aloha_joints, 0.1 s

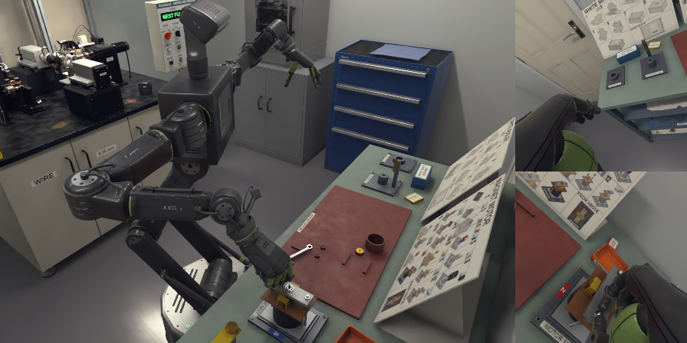R joints 97 116 -102 123 66 -55 33, 316 -510 112, -1 1 -100, 95 -32 -1, 0, tips 18 35 106, 19 56 108, 7 45 63, -10 43 56, -22 41 51. L joints 82 83 -40 136 91 -98 52, 332 302 307, 0 0 -100, -100 0 0, 96, tips 15 12 123, 21 -106 124, 4 -106 125, -13 -107 122, -28 -104 102. Torso joints 436. Base. Camera 376 -1083 775, -13 84 -53, 99 15 -1
[1.436, 1.441, -0.695, 2.382, 1.581, -1.707, 0.901, 1.00, 0.015, 0.012, 0.123, 0.021, -0.106, 0.124, 0.004, -0.106, 0.125, -0.013, -0.107, 0.122, -0.028, -0.104, 0.102, 1.694, 2.021, -1.781, 2.151, 1.148, -0.956, 0.574, 0.00, 0.018, 0.035, 0.106, 0.019, 0.056, 0.108, 0.007, 0.045, 0.063, -0.010, 0.043, 0.056, -0.022, 0.041, 0.051, 0.436, 0.000, 0.000, 0.000]

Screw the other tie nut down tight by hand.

[1.434, 1.443, -0.696, 2.384, 1.580, -1.704, 0.901, 1.00, 0.015, 0.012, 0.123, 0.021, -0.106, 0.124, 0.004, -0.106, 0.125, -0.013, -0.107, 0.122, -0.028, -0.104, 0.102, 1.702, 1.953, -1.810, 2.246, 0.882, -1.204, 1.143, 0.00, 0.018, 0.041, 0.103, 0.020, 0.048, 0.104, 0.007, 0.045, 0.063, -0.010, 0.043, 0.056, -0.021, 0.041, 0.051, 0.437, 0.000, 0.000, 0.000]
